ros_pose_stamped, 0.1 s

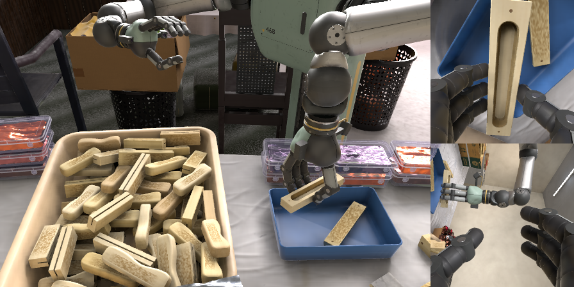R 507 -17 309, -24 97 6, -21 -11 97, 42, tips 0 -31 145, 23 29 147, 0 29 146, -23 29 146. L 487 376 113, 2 2 -100, 12 99 2, 26, tips 0 22 144, 23 -21 147, 0 -21 146, -23 -21 147. Camera 1017 690 640, -54 -61 -57, -75 66 0
right_pose: {position: {x: 0.5074, y: -0.0166, z: 0.3085}, orientation: {x: 0.161, y: -0.666, z: -0.729, w: 0.001}}
right_gripper: {position: 0.0417}
right_thumb: {thumb_x: 0.0000, thumb_y: -0.0307, thumb_z: 0.1447}
right_index: {index_x: 0.0230, index_y: 0.0286, index_z: 0.1466}
right_middle: {middle_x: 0.0000, middle_y: 0.0287, middle_z: 0.1464}
right_ring: {ring_x: -0.0230, ring_y: 0.0286, ring_z: 0.1464}
left_pose: {position: {x: 0.4870, y: 0.3765, z: 0.1125}, orientation: {x: 0.059, y: 0.998, z: 0.012, w: 0.010}}
left_gripper: {position: 0.0260}
left_thumb: {thumb_x: 0.0000, thumb_y: 0.0223, thumb_z: 0.1445}
left_index: {index_x: 0.0230, index_y: -0.0213, index_z: 0.1466}
left_middle: {middle_x: 0.0000, middle_y: -0.0215, middle_z: 0.1464}
left_ring: {ring_x: -0.0230, ring_y: -0.0215, ring_z: 0.1467}

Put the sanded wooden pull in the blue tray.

right_pose: {position: {x: 0.5076, y: -0.0167, z: 0.3085}, orientation: {x: 0.161, y: -0.665, z: -0.729, w: 0.001}}
right_gripper: {position: 0.0418}
right_thumb: {thumb_x: 0.0000, thumb_y: -0.0308, thumb_z: 0.1447}
right_index: {index_x: 0.0230, index_y: 0.0286, index_z: 0.1465}
right_middle: {middle_x: 0.0000, middle_y: 0.0288, middle_z: 0.1464}
right_ring: {ring_x: -0.0230, ring_y: 0.0281, ring_z: 0.1463}
left_pose: {position: {x: 0.4792, y: 0.3839, z: 0.0699}, orientation: {x: 0.051, y: 0.999, z: 0.015, w: 0.007}}
left_gripper: {position: 0.0115}
left_thumb: {thumb_x: 0.0000, thumb_y: 0.0088, thumb_z: 0.1399}
left_index: {index_x: 0.0230, index_y: -0.0143, index_z: 0.1445}
left_middle: {middle_x: 0.0000, middle_y: -0.0142, middle_z: 0.1443}
left_ring: {ring_x: -0.0230, ring_y: -0.0132, ring_z: 0.1444}
